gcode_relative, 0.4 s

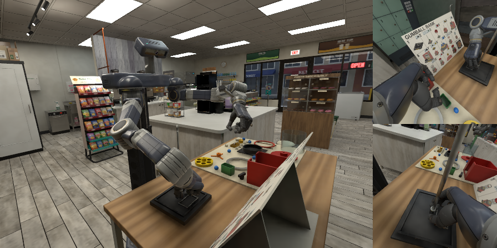R 477 -399 943, -41 11 -90, 26 97 0, 17, tips 15 29 125, 24 61 126, 6 63 125, -10 40 66, -21 39 60. L 584 -133 1103, -29 -30 -91, -76 65 3, 13, tips 17 -27 106, 18 -67 107, 6 -44 74, -10 -40 66, -21 -39 60. Base. Camera 769 -852 1314, -49 84 -22, 87 49 -4

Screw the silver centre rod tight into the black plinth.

T1 G91 G1 X-0.8 Y-0.4 Z-0.3 A-0.4 B0.0 C-4.4 S0.0
T1 M100 (thumb) 0.1 6.4 -0.3
T1 M100 (index) -0.1 -1.3 -0.9
T1 M100 (middle) 0.0 -6.4 0.1
T2 G91 G1 X-0.4 Y-0.2 Z0.2
